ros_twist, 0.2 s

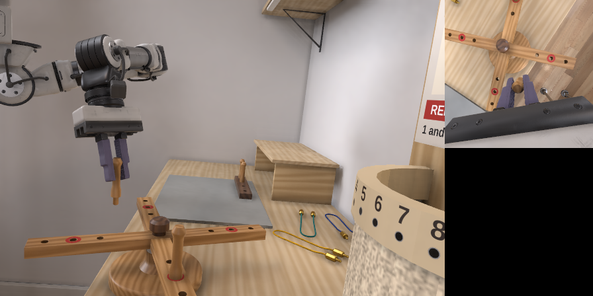R 401 -442 171, 10 -34 -93, -96 -26 -1, 17. Base. Camera 247 -1033 331, 53 83 -16, 85 -52 9

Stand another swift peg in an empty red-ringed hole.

twist: {linear: {x: -0.207, y: -0.116, z: -0.023}, angular: {x: 0.02, y: -0.01, z: -0.36}}
gripper: {position: 0.000}
cmd_vel: {linear: {x: 0.000, y: 0.000}, angular: {z: 0.00}}
